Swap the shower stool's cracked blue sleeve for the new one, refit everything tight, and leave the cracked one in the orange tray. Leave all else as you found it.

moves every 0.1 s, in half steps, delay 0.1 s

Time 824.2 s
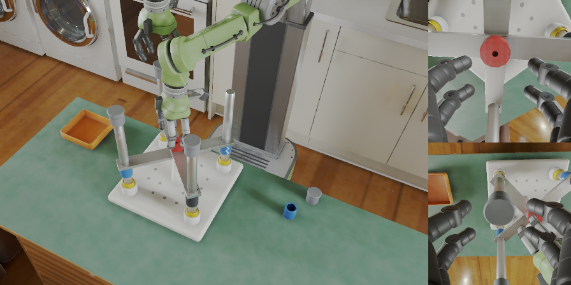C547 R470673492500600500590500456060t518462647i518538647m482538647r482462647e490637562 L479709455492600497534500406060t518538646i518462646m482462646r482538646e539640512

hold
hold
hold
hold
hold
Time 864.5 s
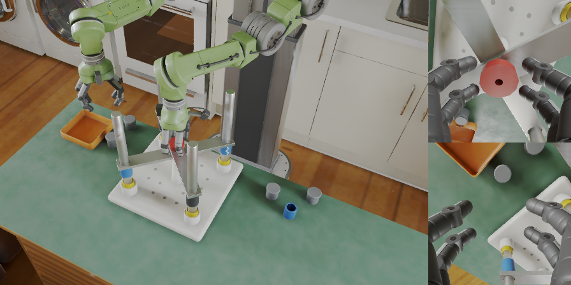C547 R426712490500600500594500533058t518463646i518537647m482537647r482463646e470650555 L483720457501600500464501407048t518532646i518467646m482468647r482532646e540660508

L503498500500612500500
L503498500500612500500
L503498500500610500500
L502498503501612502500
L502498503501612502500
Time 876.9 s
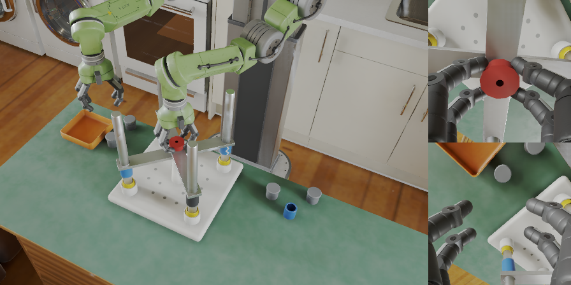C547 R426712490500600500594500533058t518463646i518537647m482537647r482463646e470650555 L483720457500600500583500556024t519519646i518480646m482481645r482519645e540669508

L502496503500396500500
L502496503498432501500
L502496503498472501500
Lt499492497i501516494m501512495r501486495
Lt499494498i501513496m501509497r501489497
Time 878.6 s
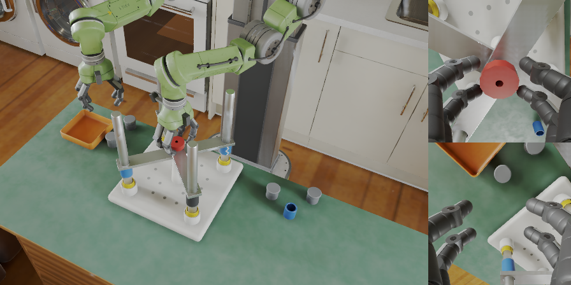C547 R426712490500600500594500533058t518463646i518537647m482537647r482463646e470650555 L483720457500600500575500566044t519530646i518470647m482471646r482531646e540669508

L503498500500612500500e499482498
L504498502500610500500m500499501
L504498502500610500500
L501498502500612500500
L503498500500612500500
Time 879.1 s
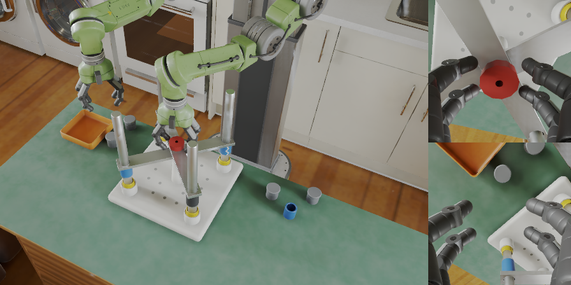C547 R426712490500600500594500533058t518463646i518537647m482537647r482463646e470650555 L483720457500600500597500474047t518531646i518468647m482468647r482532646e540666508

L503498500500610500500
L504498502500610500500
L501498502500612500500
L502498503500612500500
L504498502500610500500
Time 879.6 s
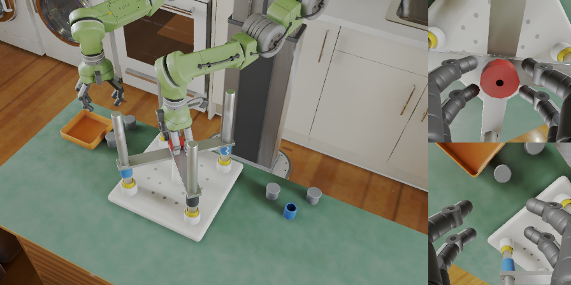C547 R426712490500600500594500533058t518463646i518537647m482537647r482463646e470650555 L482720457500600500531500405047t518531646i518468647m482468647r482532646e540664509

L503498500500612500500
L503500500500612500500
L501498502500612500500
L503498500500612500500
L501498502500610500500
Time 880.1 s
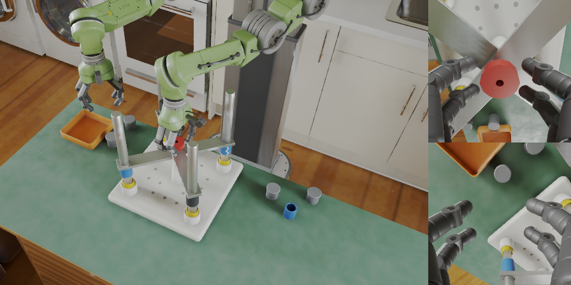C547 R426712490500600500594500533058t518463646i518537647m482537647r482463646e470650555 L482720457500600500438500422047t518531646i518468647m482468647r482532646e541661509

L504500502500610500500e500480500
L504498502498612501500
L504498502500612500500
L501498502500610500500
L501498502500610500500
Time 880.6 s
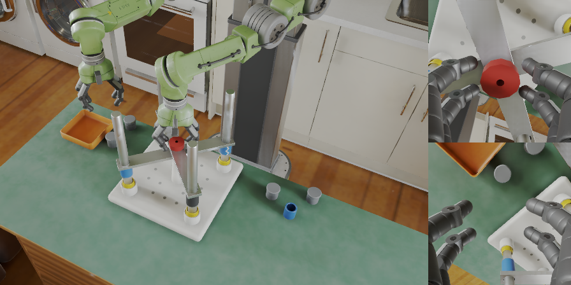C547 R426712490500600500594500533058t518463646i518537647m482537647r482463646e470650555 L483720457500600500400500508047t518531646i518468647m482468647r482532646e541657509

L503498500501612502500
L503498500501612502500
L503498500500610500500
L504498502500612500500
L502498503500588500500
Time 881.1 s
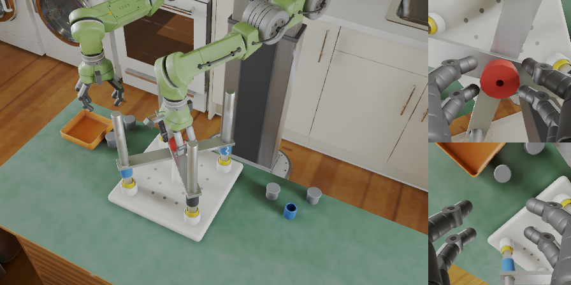C547 R426712490500600500594500533058t518463646i518537647m482537647r482463646e470650555 L483720457500600500452500588047t518531646i518468647m482468647r482532646e541653508

L504500502500546500500
hold
L503498500
hold
Lt500495500i500505500m500506500r500495500
L502500503498496501500t500490500i500511500m500511500r500489500
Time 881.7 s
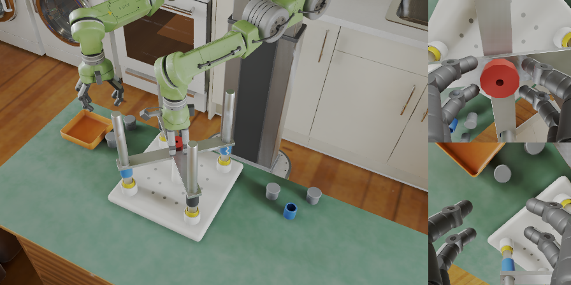C547 R426712490500600500594500533058t518463646i518537647m482537647r482463646e470650555 L483720457500600500480500598046t518531646i518469647m482469647r482531646e540651508

L502500503498486501500t500489500i500512500m500512500r500489500
L502500503500472500500t501500500i500502500m500503499r500498500
L503500500501448502500t500495499i500508498m500509497r500492498
L503498500500418500500t500491497i500515495m500515495r500486495
L504500502500398500500t500486496i500520493m500519494r500481494
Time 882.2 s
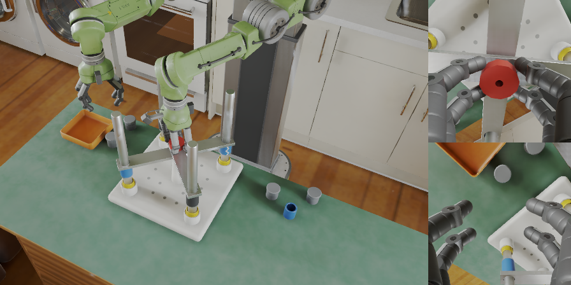C547 R426712490500600500594500533058t518463646i518537647m482537647r482463646e470650555 L483720457499600500454500589027t518522646i518479646m482479646r482522646e541653509

L502498503500390500500t500488496m500518493r500481493
L502498503498388501500
L502498503500386500500m500517494r500483494e496508498
L501498502500388500500
L501498502500388500500
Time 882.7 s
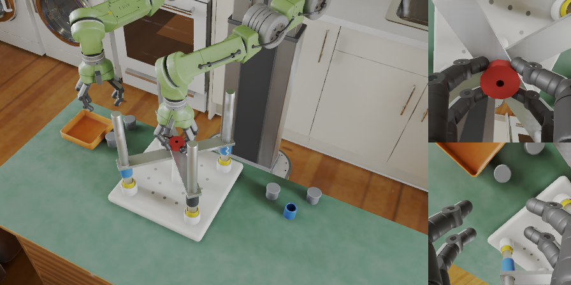C547 R427712490500600500594500533058t518463646i518537647m482537647r482463646e470650555 L483720457500600500401500511022t519519645i518481646m482482645r482520645e541656509

L501498502500388500500
L501498502500388500500
L501498502500388500500
L501498502499388498500
L503498500500388500500
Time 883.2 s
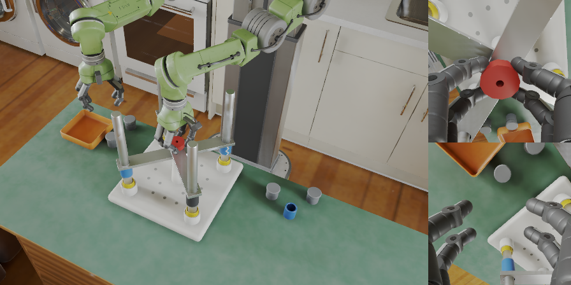C547 R427712490500600500594500533058t518463646i518537647m482537647r482463646e470650555 L483720457500600500436500423022t519519645i518481646m482482645r482519645e541660509

L503498500500388500500
L503498500500388500500
L503498500499388498500
L503498500500388500500
L504498502500388500500
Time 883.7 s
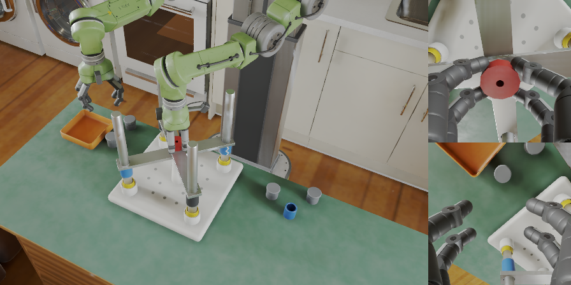C547 R426712490500600500594500533058t518463646i518537647m482537647r482463646e470650555 L482720457501600500529500404022t519519645i518481646m482482645r482519645e540663508

L504498502500388500500
L504498502500388500500
L504496502500388500500
L504498502500388500500
L504498502500388500500
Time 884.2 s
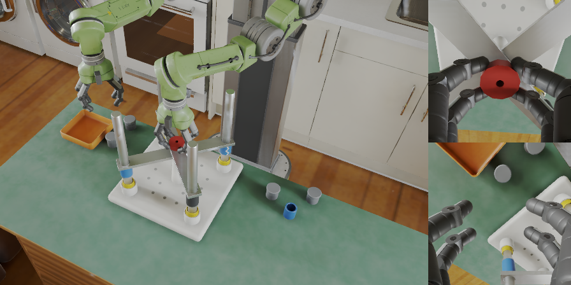C547 R426712490500600500594500533058t518463646i518537647m482537647r482463646e470650555 L482720457500600501596500472022t519519645i518481646m482482645r482519645e540666508

L504498502500388500500
L504498502500388500500
L502496503500386500500
L502496503500388500500
L502498503500388500500
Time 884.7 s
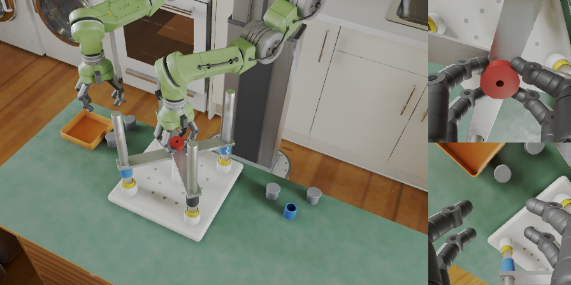C547 R426712490500600500594500533058t518463646i518537647m482537647r482463646e470650555 L482720457500600500576500565022t519519645i518481646m482482646r482519645e540669508

L502498503500412500500
L502498503500454500500
hold
hold
hold
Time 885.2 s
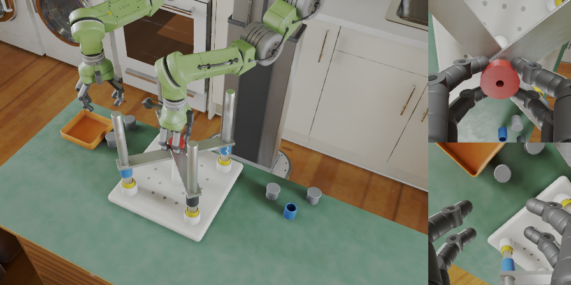C547 R426712490500600500594500533058t518463646i518537647m482537647r482463646e470650555 L483720457500600500536500593022t519519645i518481646m482482645r482519645e540670508

Lt500495498i500509497m500509497r500492497
L502498503498502501500t500501500i500501500m500501500r500499500
L502498503498506501500i500499500m500499500r500501500
L502498503500510500500t500502500i500499500m500498500r500501500
L502498503500522500500t500502500i500498500m500498500r500502500
L502498503500538500500t500503500i500498500m500498500r500503500
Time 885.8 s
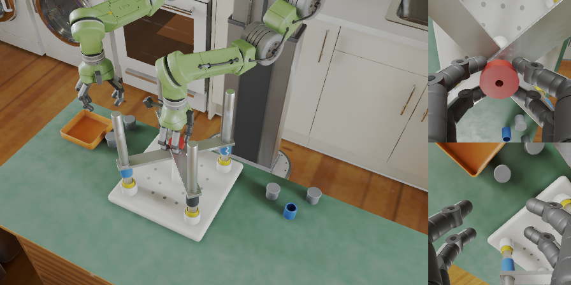C547 R427712490500600500594500533058t518463646i518537647m482537647r482463646e470650555 L483720457500600500543500590027t519521645i518478646m482479646r482522646e540670508

L501498502500568500500t500509501i500491500m500490500r500510500
L503498500500592500500t499509501i500491500m500487500e499484498
L503498500500606500500m500490500
L504498502500610500500m500496500r500503500
L503498500500610500500t500502500
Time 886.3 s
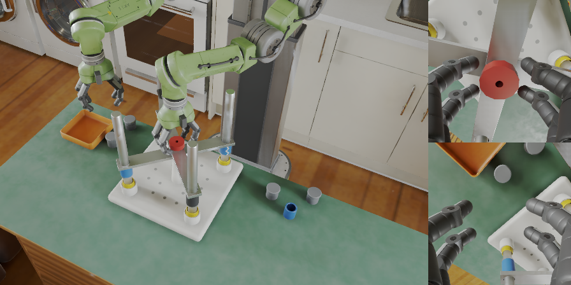C547 R426712490500600500594500533058t518463646i518537647m482537647r482463646e470650555 L483720457500600500590500543045t518531646i518469646m482467646r482531646e540668508

L503498500500610500500
L503498500500612500500
L504498502500610500500
L501498502500610500500
L501498502500610500500
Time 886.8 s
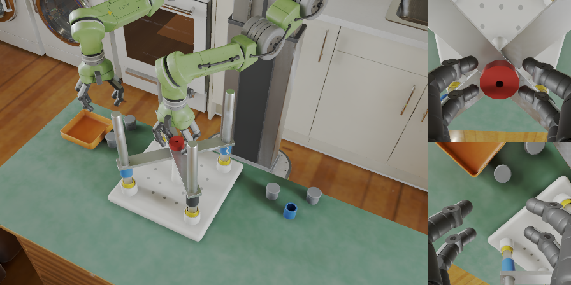C547 R426712490500600500594500533058t518463646i518537647m482537647r482463646e470650555 L483720457500600500586500449048t518532646i518468646m482467646r482531646e540666508

L502500503500610500500
L504500502500610500500
L503498500500610500500
L503496500500610500500
L503498500500612500500
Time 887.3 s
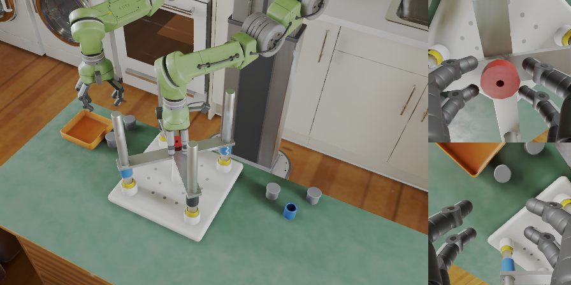C547 R426712490500600500594500533058t518463646i518537647m482537647r482463646e470650555 L483720457501600500506500400048t518532646i518468646m482467646r482531646e540663508

L501498502500610500500
L502498503500610500500e499480498
L504500502500610500500
L504498502500610500500
L501498502500610500500
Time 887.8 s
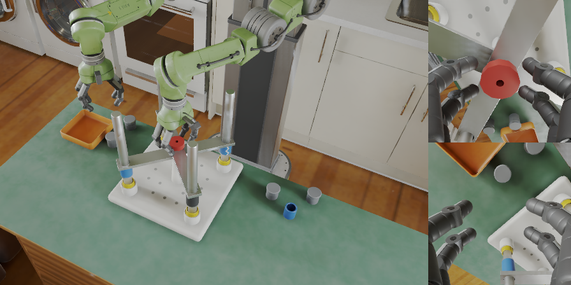C547 R426712490500600500594500533058t518463646i518537647m482537647r482463646e470650555 L483720457501600500415501448048t518532646i518468646m482467646r482531646e540658509

L501498502501610502500
L503500500501610502500
L504498502500610500500
L504498502498602501500
L502498503500566500500
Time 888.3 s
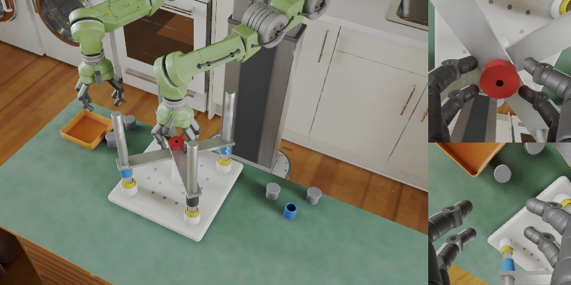C547 R426712490500600500594500533058t518463646i518537647m482537647r482463646e470650555 L483720457501600500405501532048t518532646i518468646m482467646r482531646e540656509

L503498500500526500500
hold
hold
Lt500497500i500502500m500502500r500498500
L503500500501494502500t500492500i500508500m500508500r500493500
L504500502501480502500t500488500i500512500m500511500r500489500
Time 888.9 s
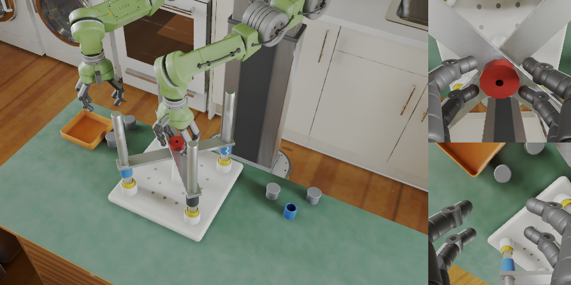C547 R426712490500600500594500533058t518463646i518537647m482537647r482463646e470650555 L483720457500600500413500550046t518531646i518469646m482468646r482531646e541655509

L502500503500460500500t500489500i500511500m500511500r500489500
L502502503500430500500t500498500i500503500m500503500r500497500
L501500502498404501500t500495498i500509497m500508498r500492498
L504500502500390500500t500492496i500514495m500512496r500489496
L504500502500388500500t500490497i500515495m500513496r500487496
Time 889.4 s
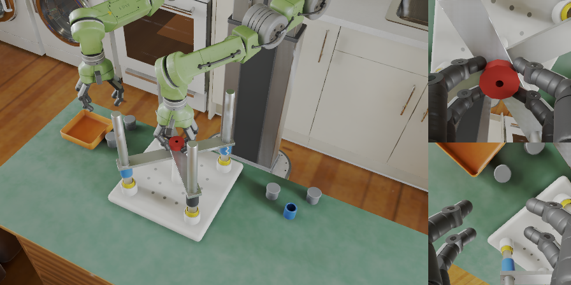C547 R426712490500600500594500533058t518463646i518537647m482537647r482463646e470650555 L483720457500600500400500506027t518521646i518478646m482479646r482521646e541657509

L501500502500388500500t500490497i500516495m500512496r500486495
L501498502500386500500t500489496i500517494m500513495r500484494
L503498500500386500500e498504497
L503500500500386500500
L504498502500386500500
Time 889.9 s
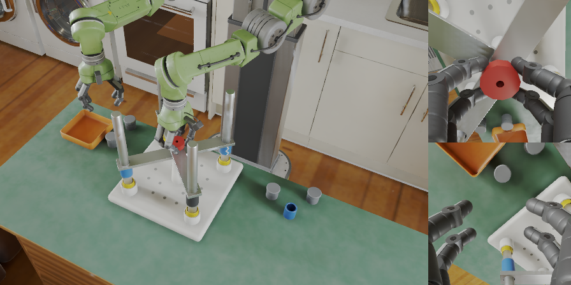C547 R426712490500600500594500533058t518463646i518537647m482537647r482463646e470650555 L482720457500600500441500419023t519519646i518480646m482482645r482519645e541660509

L504498502500386500500
L504498502500386500500
L504498502500388500500
L504498502500388500500
L504498502500386500500
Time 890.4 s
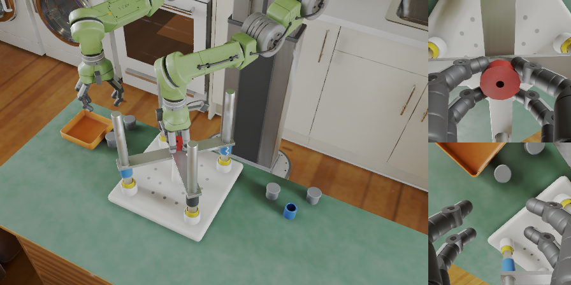C547 R426712490500600500594500533058t518463646i518537647m482537647r482463646e470650555 L482720457500600500545500411022t519519645i518481646m482482645r482519645e540664508

L504498502500386500500
L504498502500388500500
L504498502500386500500
L504498502500386500500
L502498503500386500500
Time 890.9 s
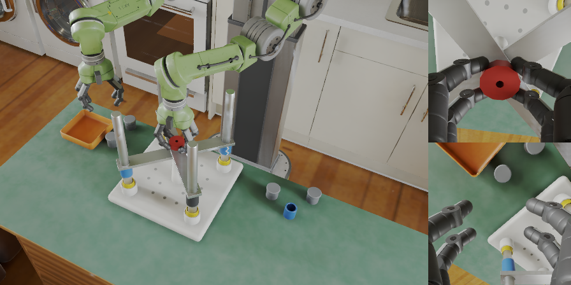C547 R426712490500600500594500533058t518463646i518537647m482537647r482463646e470650555 L482720457500600500598500480022t519519645i518481646m482482645r482519645e540666508

L502498503500386500500
L502498503500388500500
L502498503500396500500
L502498503500432500500
L502498503500472500500
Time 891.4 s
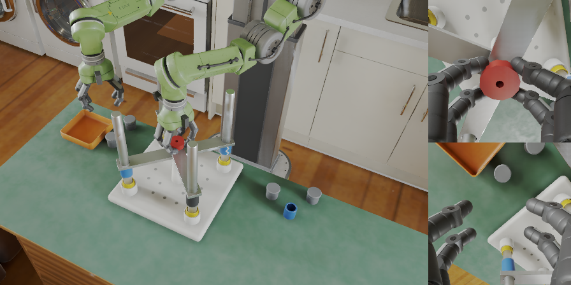C547 R426712490500600500594500533058t518463646i518537647m482537647r482463646e470650555 L483720457500600501571499571022t519519645i518481646m482482645r482519645e540669508

hold
hold
L502494503498502501500
L502492503
L502490503
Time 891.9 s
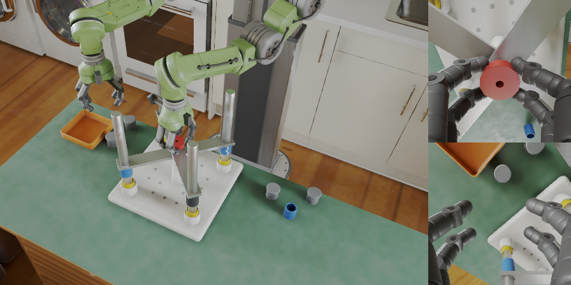C547 R426712490500600500594500533058t518463646i518537647m482537647r482463646e470650555 L483720457500600500561500579022t519519645i518481646m482482645r482519645e540669508

L502490503t499494498i501510497m501507498r501492498
L502492503i501511496m501508497r501491497
Lt499492497i501514495m501510496r501489496
Lt499493498i501512496m501508497r501490497
L503498500t499494498i501510496m501507498r501491497
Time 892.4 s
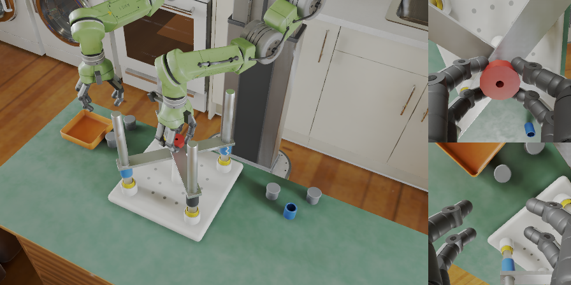C547 R426712490500600500594500533058t518463646i518537647m482537647r482463646e470650555 L483718457500600500562500579023t519519646i518480646m482482645r482519645e540669508

Li501510496m501507498r501491497
Li501510496m501507498r501491497
hold
L504498499
hold
hold
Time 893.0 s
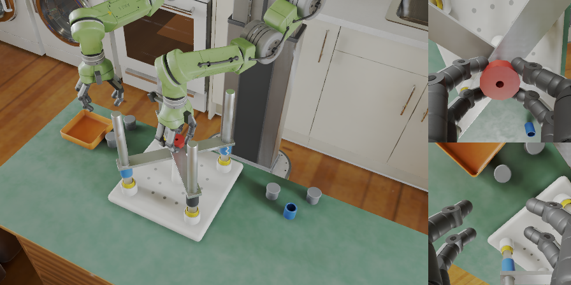C547 R426712490500600500594500533058t518463646i518537647m482537647r482463646e470650555 L483718457500600500562500579023t518519646i518480645m482481645r482519645e540669508

hold
L503480500
R506498501 L503464500
R517496493 L510460497500504500500
R531494482 L524472492500510500500
R555492467 L554488475500522500500
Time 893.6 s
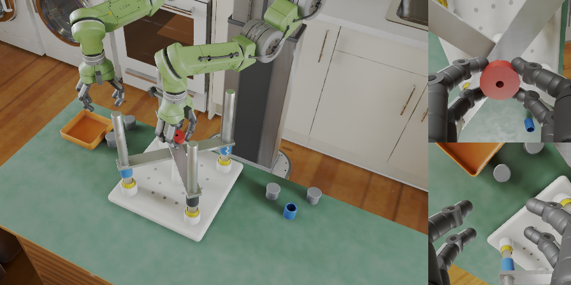C547 R427712490500600500594500533058t518463646i518537647m482537647r482463646e470651555 L483713457500600500563500578023t518519646i518480645m482481645r482519645e540667507

R576492454 L579502459500534500500
R590492446 L598516450500544500500t500493498i501511497m501509498r501490497
R593492444 L601524448500546500500t500491497i501513496m501511497r501488496e549504489
R594494446 L601530448500548500500t500490497i501515495m501513496r501486495
R592498447 L598532448500548500500t499490496i501517494m501513495r501485495
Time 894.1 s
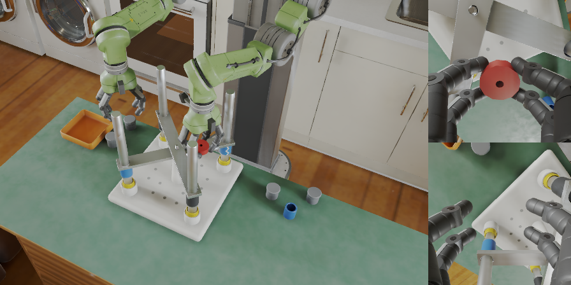C547 R446711478499600500594501533058t518463646i518537647m482537647r482463646e476651549 L502714447499600500583501556023t519519646i518480646m482482645r482519645e550669506

R592502450 L594534448499546498500i501517494m501513495r501485495
R592502452 L592538450499546498500i501516494m501513495r501486495
R593506451 L592542450499546498500
R593510454 L593546451500546500500
R580514461 L589552452500546500500
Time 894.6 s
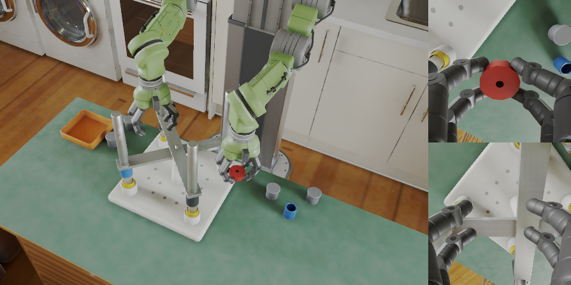C547 R469711464499600500594501533058t518463646i518537647m482537647r482463646e484651540 L526724433499600500598501517022t519519645i518481645m482482645r482518645e560671502

R563516471 L586556454499546498500
R537522483 L581562455497546500500
R515522497 L574568458497546500500
R500514503 L561580465497544500500
L547588473499542498500
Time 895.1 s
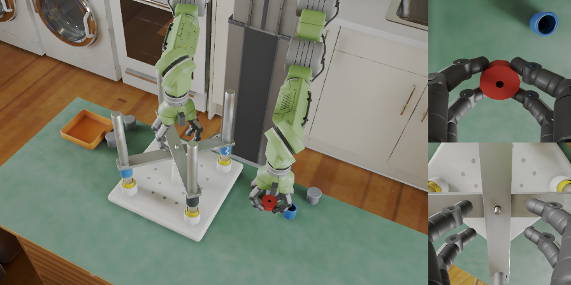C547 R483717457499600500594500533058t518463646i518537647m482537647r482463646e489653535 L550742419499600501596501473022t519519645i518481645m482482645r482518645e569670493

R497500502500500500500 L528586487499528498500
L509578496497514500500
R500498503 L500558503
L497536502
L498516504
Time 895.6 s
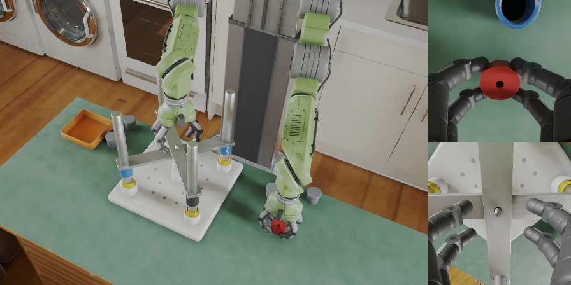C547 R483717457499600500594500533058t518463646i518537647m482537647r482463646e489653534 L555761416500600501590501456022t519519645i518481645m482482645r482518645e569668486

hold
Lt499492497i501513496m501510496r501489496
Lt499494498i501510497m501507497r501492497
Li501510497m501507497r501491497
Li501510496m501508497r501491497
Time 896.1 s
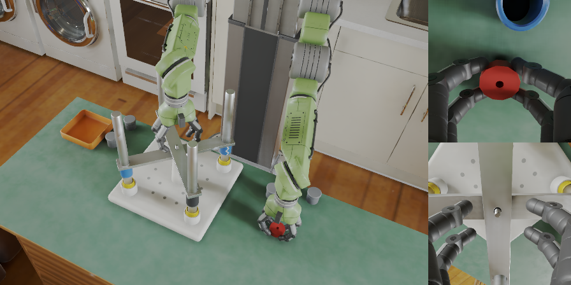C547 R483717457499600500594500533058t518463646i518537647m482537647r482463646e489653534 L555763416500600500590500457023t518519646i518480646m482481645r482519645e569667485

R498498504 L496496505i501510496m501508497r501491497
R495498504 L495496506
hold
L499496506
R498500504
hold
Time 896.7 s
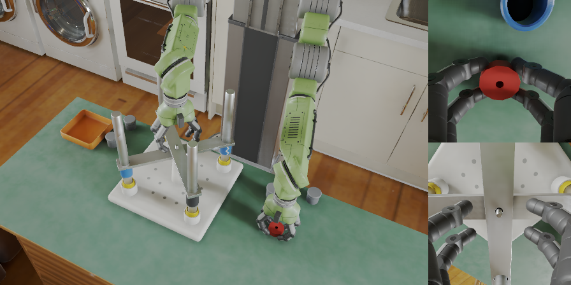C547 R483717457500600500594500533058t518463646i518537647m482537647r482463646e488653534 L554763416500600500590500457023t518519646i518480645m482481645r482519645e569668485

R498502504t500504500i500496500m500496500r500504500 Lt500496499i501507498m501505499r501494498
R500514503t500505500i500495500m500495500r500505500 Lt500499500i500502500m500501500r500499500
R500526503499500498500t500505500i500495500m500495500r500505500 L500494503t500501500i500499500m500499500r500501500
R498528504t500505500i500495500m500495500r500505500e496504495 Lt500501500i500499500m500499500r500501500
R498522504t500505500i500495500m500495500r500505500 L498494504t500502500i500498500m500498500r500502500
